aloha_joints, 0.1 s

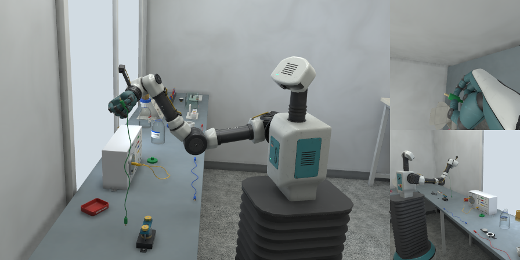R joints 76 3 76 69 -89 90, 646 -24 536, -17 97 14, 84 22 -49, 0, tips 18 35 106, 19 56 108, 7 45 62, -10 43 55, -22 42 50. Torso joints 318. Base. Camera 681 1291 896, -20 -93 -32, -98 20 5
[1.324, 0.060, 1.324, 1.206, -1.550, 1.563, 0.00, 0.018, 0.035, 0.106, 0.019, 0.056, 0.108, 0.007, 0.045, 0.062, -0.010, 0.043, 0.055, -0.022, 0.042, 0.050, 0.318, 0.000, 0.000, 0.000]

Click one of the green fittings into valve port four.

[1.324, 0.059, 1.322, 1.204, -1.549, 1.562, 0.00, 0.020, 0.048, 0.099, 0.022, 0.042, 0.099, 0.007, 0.045, 0.063, -0.010, 0.043, 0.055, -0.022, 0.042, 0.050, 0.318, -0.001, -0.042, -0.001]
